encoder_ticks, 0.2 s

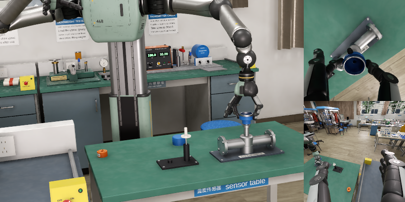R joints 64 58 -30 143 -60 -18 -157, 508 -76 1428, 68 67 -29, 71 -70 7, 126, tips 0 -75 145, 23 74 147, 0 74 147, -23 74 147. L joints 78 67 -106 54 -65 11 -31, 465 658 962, -1 0 -100, 36 93 0, 51, tips 0 35 145, 23 -84 143, 0 -33 147, -23 -81 144. Torso joints 913. Base. Camera 2204 686 1437, -95 -23 -23, -22 97 -5
2773,2712,1704,3670,1361,1842,261,126,0,-75,145,23,74,147,0,74,147,-23,74,147,2931,2814,844,2666,1308,2177,1699,51,0,35,145,23,-84,143,0,-33,147,-23,-81,144,913,0,0,2048

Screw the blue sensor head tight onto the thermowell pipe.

2772,2714,1705,3671,1362,1843,260,126,0,-75,145,23,74,147,0,74,147,-23,74,147,2962,2812,795,2674,1323,2198,1401,36,0,19,142,23,-89,140,0,-10,141,-23,-79,144,913,0,0,2048
